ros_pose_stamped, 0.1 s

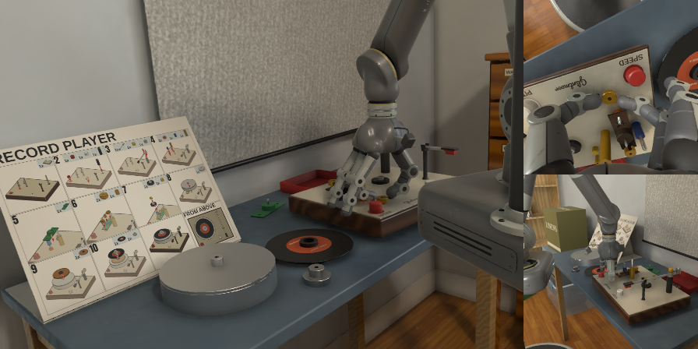R 419 71 63, 0 4 -100, 0 100 4, 25, tips 0 -27 158, 30 98 175, 0 22 160, -30 100 175. Base. Camera -485 604 390, 93 -28 -24, -31 -95 -9
pose: {position: {x: 0.4187, y: 0.0714, z: 0.0632}, orientation: {x: 0.000, y: 1.000, z: 0.020, w: 0.002}}
gripper: {position: 0.0254}
thumb: {thumb_x: 0.0000, thumb_y: -0.0270, thumb_z: 0.1582}
index: {index_x: 0.0303, index_y: 0.0978, index_z: 0.1751}
middle: {middle_x: 0.0000, middle_y: 0.0217, middle_z: 0.1604}
ring: {ring_x: -0.0303, ring_y: 0.0996, ring_z: 0.1746}
base: {forward: 0.0000, left: 0.0000, turn_left: 0.000}

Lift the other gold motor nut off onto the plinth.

pose: {position: {x: 0.4188, y: 0.0714, z: 0.0633}, orientation: {x: 0.001, y: 1.000, z: 0.020, w: 0.002}}
gripper: {position: 0.0302}
thumb: {thumb_x: 0.0000, thumb_y: -0.0280, thumb_z: 0.1576}
index: {index_x: 0.0303, index_y: 0.1177, index_z: 0.1626}
middle: {middle_x: 0.0000, middle_y: 0.0253, middle_z: 0.1604}
ring: {ring_x: -0.0303, ring_y: 0.1155, ring_z: 0.1647}
base: {forward: 0.0002, left: 0.0000, turn_left: 0.000}
